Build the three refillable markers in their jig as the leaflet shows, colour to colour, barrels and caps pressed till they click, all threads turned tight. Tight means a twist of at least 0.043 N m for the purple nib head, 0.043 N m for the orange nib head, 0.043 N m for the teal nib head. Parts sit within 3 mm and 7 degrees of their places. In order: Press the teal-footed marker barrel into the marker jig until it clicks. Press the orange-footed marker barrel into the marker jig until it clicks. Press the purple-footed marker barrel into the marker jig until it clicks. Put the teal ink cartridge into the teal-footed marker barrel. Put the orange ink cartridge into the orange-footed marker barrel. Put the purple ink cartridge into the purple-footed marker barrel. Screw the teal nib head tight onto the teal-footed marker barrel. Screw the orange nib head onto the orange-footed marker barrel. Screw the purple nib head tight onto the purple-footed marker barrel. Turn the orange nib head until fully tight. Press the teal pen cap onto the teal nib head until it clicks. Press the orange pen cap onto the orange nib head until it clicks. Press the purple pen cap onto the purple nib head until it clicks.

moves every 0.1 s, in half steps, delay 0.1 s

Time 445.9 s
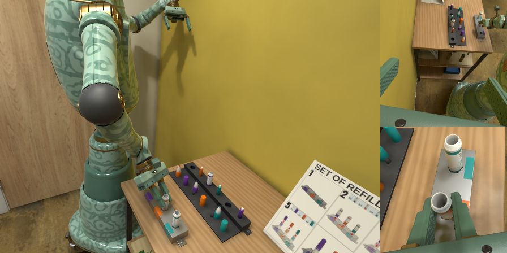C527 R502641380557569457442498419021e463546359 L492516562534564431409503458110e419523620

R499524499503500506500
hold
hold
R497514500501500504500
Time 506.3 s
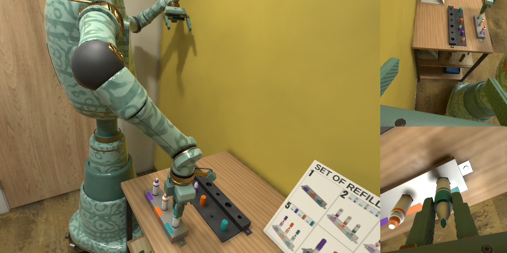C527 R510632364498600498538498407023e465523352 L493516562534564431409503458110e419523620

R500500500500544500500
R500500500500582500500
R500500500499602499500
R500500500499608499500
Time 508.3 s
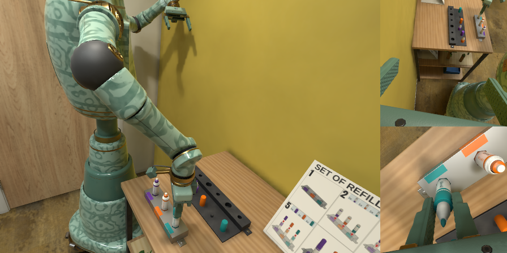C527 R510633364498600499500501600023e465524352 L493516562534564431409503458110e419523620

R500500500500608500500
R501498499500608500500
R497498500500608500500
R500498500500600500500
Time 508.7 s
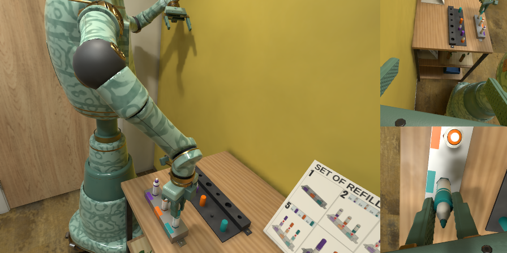C527 R510633364498600499570502571023e466523352 L493516562534564431409503458110e419523620

R500500500500564500500
R500500500500526500500
hold
hold
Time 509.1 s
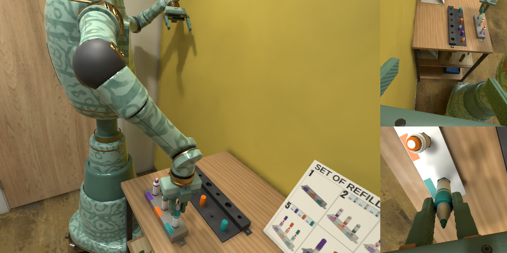C527 R510633364499600498592502539023e466523352 L493516562534564431409503458110e419523620

R500500500500500500513
hold
hold
hold
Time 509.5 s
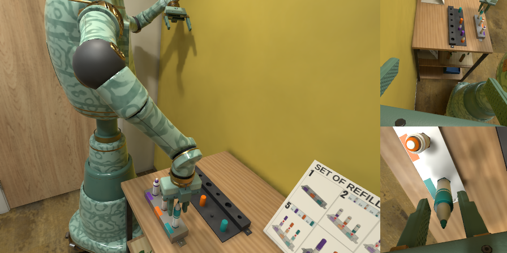C527 R510633364499600498592502539036e466523353 L493516562534564431409503458110e419523620

R500494500500496500500
R499470501499484499500
R499444504499468499500
R499428521500446500500
R497426542500426500500
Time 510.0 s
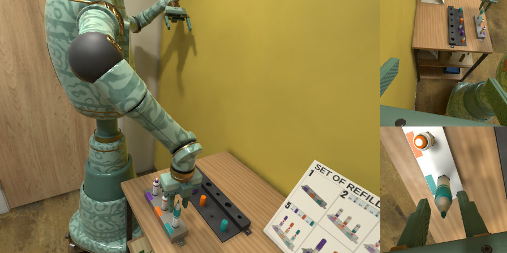C527 R510625365499600498584502554036e463516351 L493516562534564431409503458110e419523620

R499444566499416499500
R499468583499414499500
R497494593500414500500
R496512595500414500500
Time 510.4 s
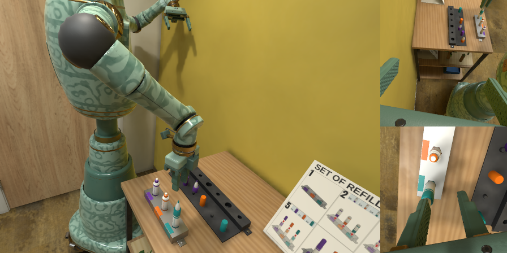C527 R510615380501600498539502592036e464515351 L493516562534564431409503458110e419523620

R497522593500416500500
R497528591499416499500
R497534591499414499500
R499538589500416500500
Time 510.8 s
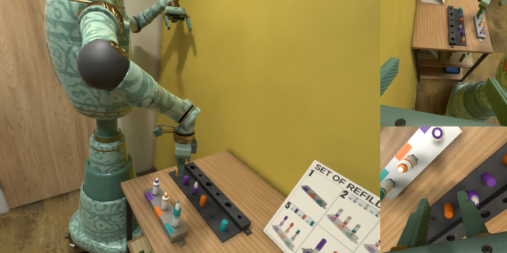C527 R510619397502600498485502599036e468525354 L493516562534564431409503458110e419523620

R497540588501416499500
R497542585501416499500
R497544585500416497500
R497544582500418497500
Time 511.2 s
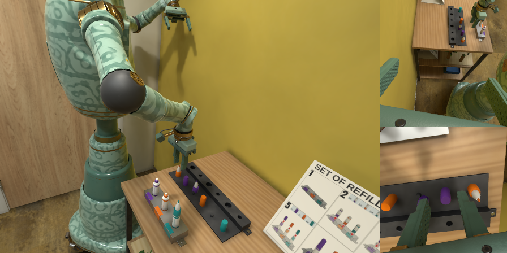C527 R510629418502600500424502565036e477543364 L493516562534564431409503458110e419523620

R499540569500430500500
R499532552500446500500
R499516530501468499500
R497504508
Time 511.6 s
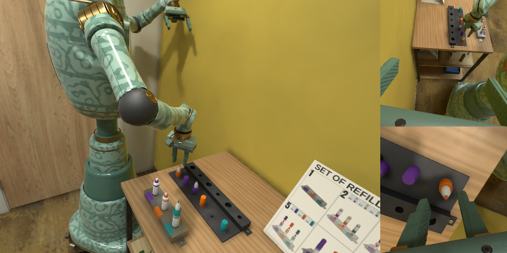C527 R510637431502600501403501524036e481552372 L493516562534564431409503458110e419523620

hold
R499500499
R500504500
R501520499494500503500
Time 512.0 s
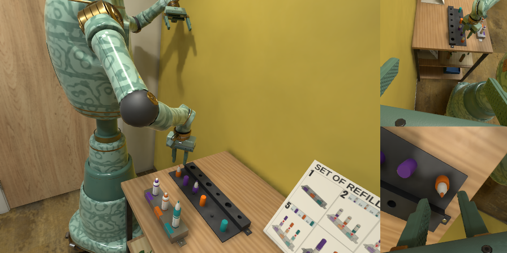C527 R510637431502600501402502522036e480552372 L493516562534564431409503458110e419523620

R501538496493500504500
R501548499494500503500
R499552499
R500544500
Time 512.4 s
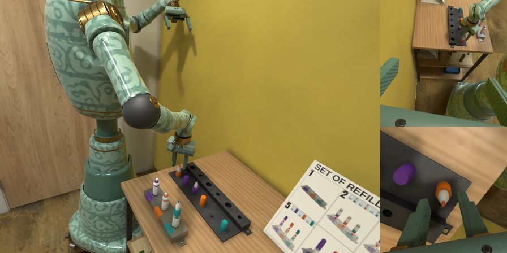C527 R510646431500600497402500522036e481557377 L493516562534564431409503458110e419523620

R500532500
R499516499
hold
hold
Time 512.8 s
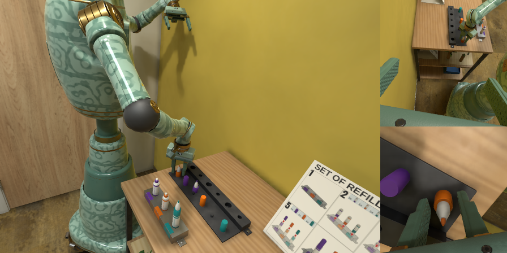C527 R510651431500600497402501521036e480559378 L493516562534564431409503458110e419523620

R500498500500500500484
hold
hold
hold
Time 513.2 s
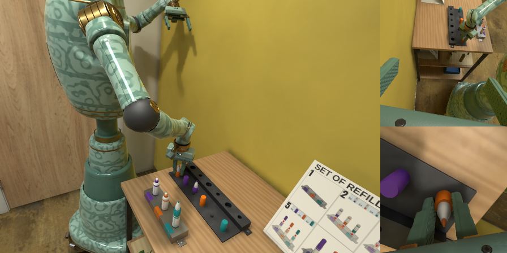C527 R510651431500600497402501521023e481559378 L493516562534564431409503458110e419523620

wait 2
R500486500500492500500
R500474500500484500500
R499468499500480500500
R499464496500474500500e510474484
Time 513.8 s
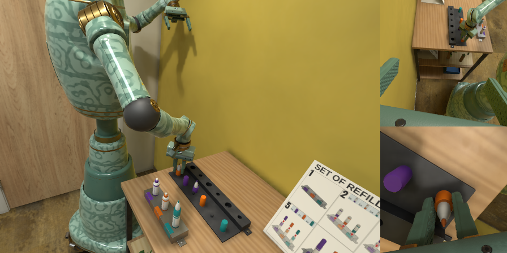C527 R510648431500600497401500514023e481557377 L493516562534564431409503458110e419523620

R499444490501452499500
R497424480500430497500
R494416469499418499500
R493420459499414499500
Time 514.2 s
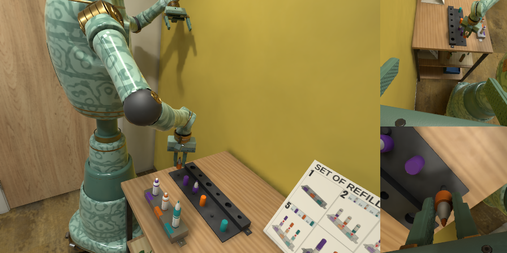C527 R510635428502600498403501475023e482546369 L493516562534564431409503458110e419523620

R491426449499414499500
R489434441500414500500
R487444434500414500500
R486454426500414497500
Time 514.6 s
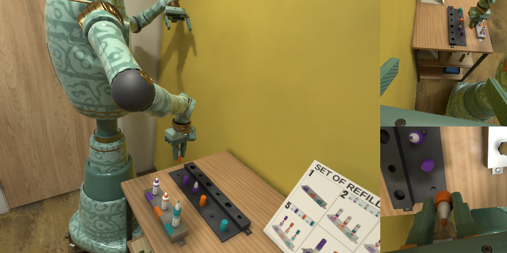C527 R507620417502600499436500423023e475532359 L493516562534564431409503458110e419523620

R486466418500414497500
R486480415499414499500
R484498414499416499500
R486514415499416499500
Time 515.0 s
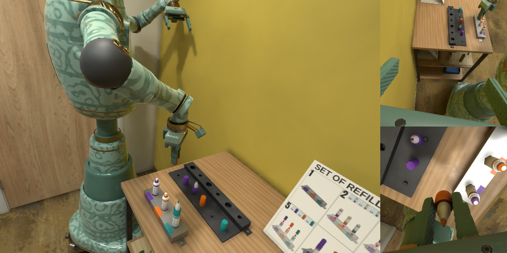C527 R504614400503600500492501400023e465518352 L493516562534564431409503458110e419523620

R487530419499414499500
R489542426499416499500
R490546442500428497500
R491540460500444497500
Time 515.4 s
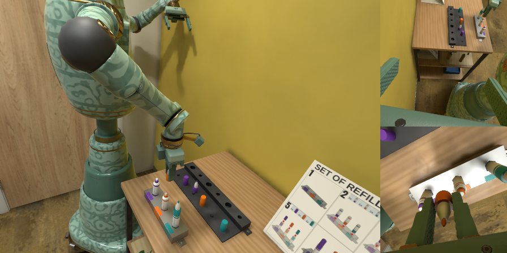C527 R501621384502600502550501413023e462514350 L493516562534564431409503458110e419523620

R496522479499468499500
hold
R500500500
hold
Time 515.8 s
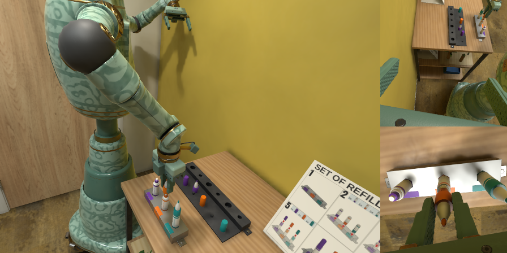C527 R500625380502600502566500425023e462515350 L493516562534564431409503458110e419523620

hold
R499506501496500504500
R500512503492500506500
R500516503
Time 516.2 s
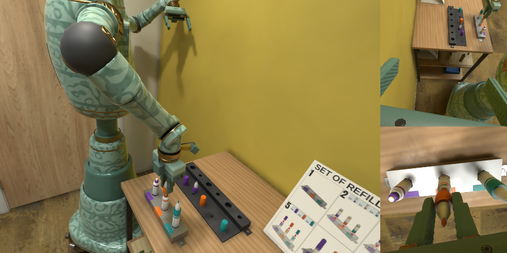C527 R500626380500600500566500425023e462516351 L493516562534564431409503458110e419523620

R499518501
R499516499
R500512500500502500500
R500508500500516500500
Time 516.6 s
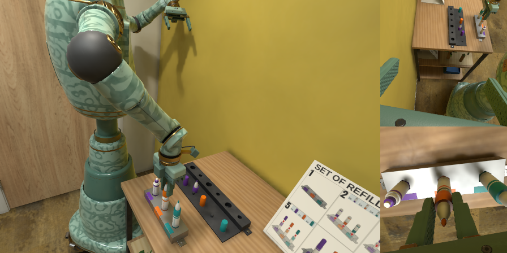C527 R500630380499600498566499425023e464519352 L493516562534564431409503458110e419523620

R500506500500532500500
R499504499500540500500
R499506499500540500500
R499506499500540500500
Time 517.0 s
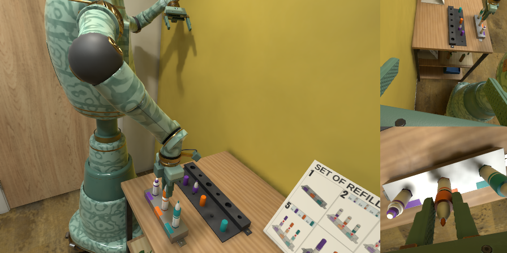C527 R500630380499600498545498410023e465520352 L493516562534564431409503458110e419523620

R499506499501546501500
R499506499501570501500
R499504499499596501500
R497504497499608501500
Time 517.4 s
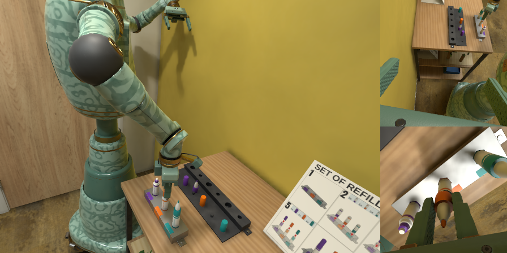C527 R501631380499600498507498400023e465521352 L493516562534564431409503458110e419523620

R496504499500612500500
R496504499500614500500
R496504499501614501500
R497504500501612501500
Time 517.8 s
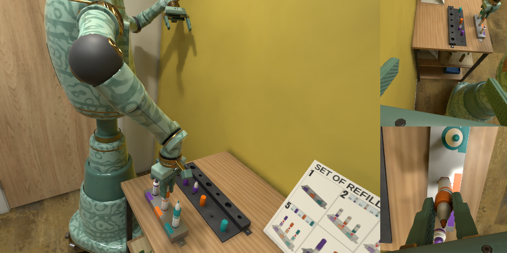C527 R500631380499600498425498433023e465521352 L493516562534564431409503458110e419523620

R497504500500612500500
R497504500500612500500
R496504499501612501500
R497504500501612501500
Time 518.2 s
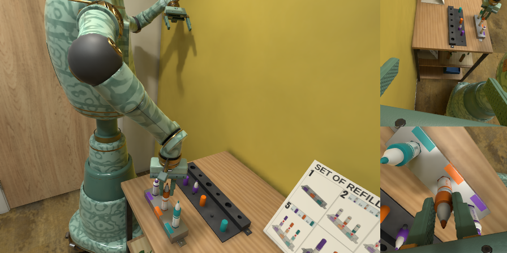C527 R500631380499600498400499498023e464521352 L493516562534564431409503458110e419523620

R497504500500612503500
R499504501500612500500
R499504501500614500500
R499500501500612500500
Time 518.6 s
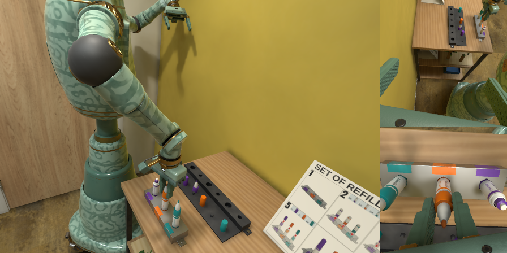C527 R500631380499600498438501578023e464521352 L493516562534564431409503458110e419523620

R499500501500612500500
R499500501501612501500
R499500501501610501500
R499500501500610500500
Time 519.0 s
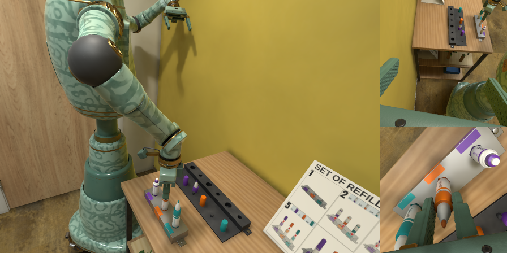C527 R500631380499600499504501600023e464521352 L493516562534564431409503458110e419523620

R500500503500612500500
R500500503500612500500
R500500503500612500500
R501500501500612500500
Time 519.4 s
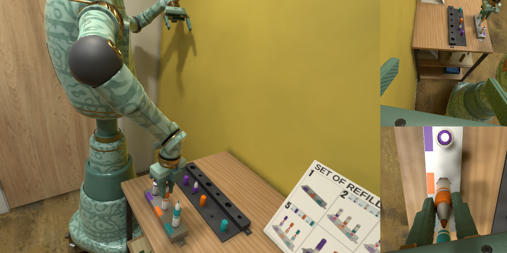C527 R500631380499600498581502558023e464521352 L493516562534564431409503458110e419523620

R500500500501610501500
R500500500501610499500
R500500500500604500500
R500500500500566500500
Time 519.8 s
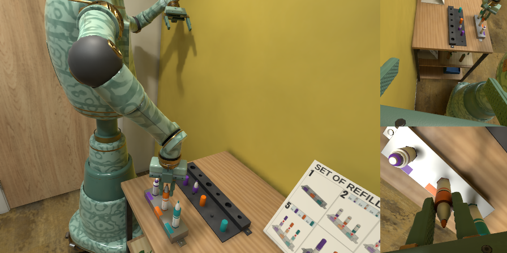C527 R500632380499600498599501483023e464522352 L493516562534564431409503458110e419523620

R500500500500526500500
hold
hold
R500500500500500500507
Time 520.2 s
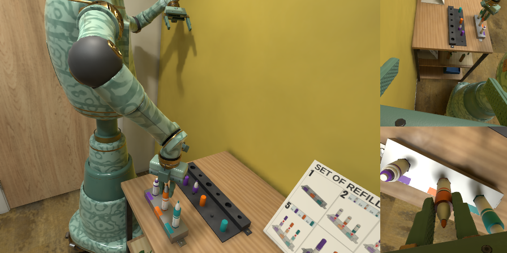C527 R500632380499600498596500472023e464522352 L493516562534564431409503458110e419523620

hold
hold
hold
R499500501500492500500
R499500501500454500500
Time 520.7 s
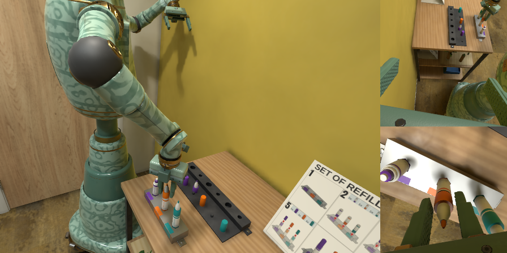C527 R500632380499600498596500472030e464522352 L493516562534564431409503458110e419523620

R500500500500412500500
R500500500500392500500
R499500499500386500500
R499498499500386500500
